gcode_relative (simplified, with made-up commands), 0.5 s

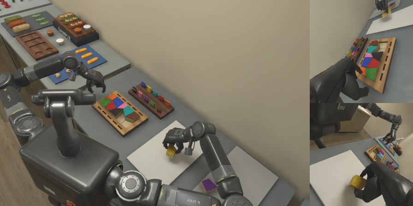R 334 -244 88, 0 0 -100, -1 100 0, 22, tips 15 21 124, 15 71 126, 6 44 68, -10 40 60, -21 39 54. L 446 253 114, 1 0 -100, -55 84 -1, 28, tips 15 -17 124, 15 -76 125, 7 -43 74, -10 -40 64, -22 -39 59. Base. Camera -225 -393 986, 63 28 -73, 47 -88 6

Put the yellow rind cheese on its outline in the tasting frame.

T1 G91 G1 X27.8 Y128.2 Z0.3 A-0.1 B-0.1 C-4.5 S7.0
T1 M100 (middle) 0.0 0.0 -3.9
T1 M100 (ring) 0.2 1.3 -2.3
T1 M100 (little) -0.2 0.7 -1.1
T2 G91 G1 X-43.1 Y38.9 Z0.1 A0.1 B0.1 C37.6 S27.6
T2 M100 (ring) 0.0 0.0 1.4
